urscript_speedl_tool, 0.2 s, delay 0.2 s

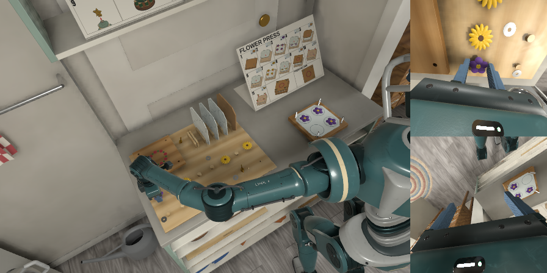R 643 659 696, 0 100 0, -99 0 -16, 110. L -302 952 471, 0 100 1, 34 1 -94, 40. Base. Camera 980, -10 79 61, 99 12 0

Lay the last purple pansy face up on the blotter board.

speedl(in_tool([0.000, 0.000, 0.000, 0.00, 0.00, 0.00]), a=5) # right
rq_move(0) # right
speedl(in_tool([0.240, -0.006, -0.018, 0.00, 0.00, 0.00]), a=5) # left
rq_move(168) # left
set_base([0.000, 0.000, 0.00])
